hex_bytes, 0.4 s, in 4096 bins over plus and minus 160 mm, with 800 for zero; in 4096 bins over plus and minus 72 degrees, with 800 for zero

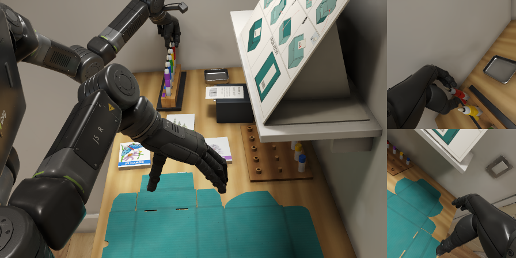R -40 545 682, 0 100 0, 100 0 9, 96, tips 15 -12 123, 21 106 124, 4 106 125, -13 107 122, -28 104 102. L -107 678 1593, 0 100 0, -34 0 -94, 24, tips 15 -28 124, 24 -66 126, 6 -67 126, -10 -40 63, -21 -39 57. Base. Camera 807, -3 54 84, 100 5 0

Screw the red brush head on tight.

7FE80980480080080000080080080080080080080080080080080080080080080081B7F77FA8037FE399D097FD7C480080084A80080084C80080080781D7FB803818800800800
